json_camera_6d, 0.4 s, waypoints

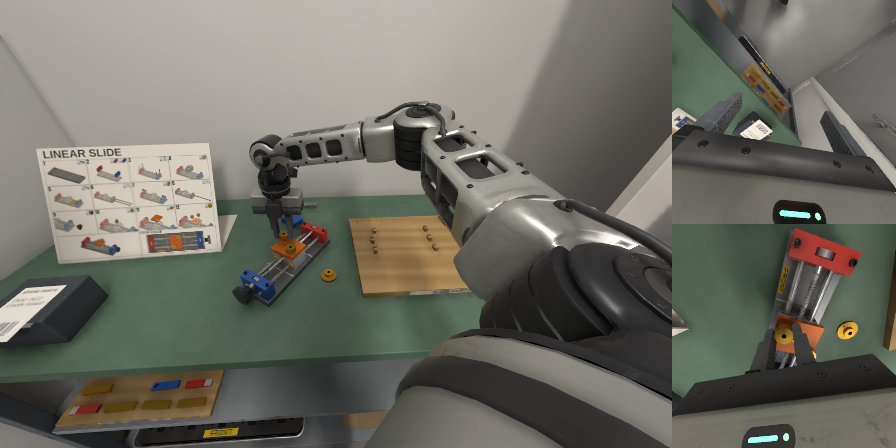R -135 24 577, 0 81 59, 100 2 -3, 23. L -451 109 94, 0 81 59, -73 40 -55, 110. Base. Head -43 36. Camera 445, 0 -81 -59
{"right": {"position": [-0.135, 0.024, 0.577], "rotation": [0.038, -0.588, 0.808, 0.999, 0.022, -0.030], "gripper": 0.023}, "left": {"position": [-0.451, 0.109, 0.094], "rotation": [0.682, 0.430, -0.591, -0.731, 0.401, -0.552], "gripper": 0.110}, "base": [0.000, 0.000, 0.000], "head": [-0.749, 0.628]}

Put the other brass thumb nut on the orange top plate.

{"right": {"position": [-0.135, 0.025, 0.578], "rotation": [0.731, -0.403, 0.551, 0.682, 0.431, -0.591], "gripper": 0.000}, "left": {"position": [-0.451, 0.109, 0.095], "rotation": [0.682, 0.430, -0.592, -0.731, 0.401, -0.552], "gripper": 0.110}, "base": [0.000, 0.000, 0.000], "head": [-0.749, 0.628]}
